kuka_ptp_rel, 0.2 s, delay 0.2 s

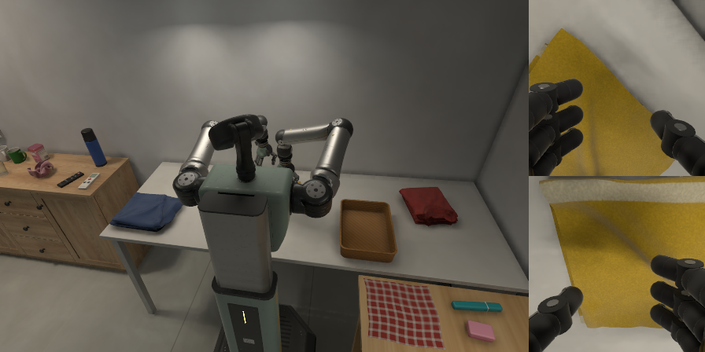R joints 110 17 -114 102 -68 7 80, 535 -60 113, 13 -1 -99, -6 100 -1, 54, tips 0 -37 145, 23 35 146, 0 35 147, -23 35 147. L joints 103 9 -116 60 -67 21 -88, 691 76 119, 12 -8 -99, 61 -78 14, 54, tips 0 37 145, 23 -35 147, 0 -35 147, -23 -35 146. Torso joints 676. Base. Camera -757 -271 1108, 79 20 -58, 20 -98 -7

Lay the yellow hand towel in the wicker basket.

R: PTP_REL {A1 -0.97, A2 -2.04, A3 0.72, A4 -0.16, A5 -0.38, A6 -0.14, A7 2.08}
R: GRIP(54.6)
L: PTP_REL {A1 0.04, A2 -1.93, A3 -1.35, A4 0.15, A5 0.60, A6 0.86, A7 -4.21}
L: GRIP(54.9)
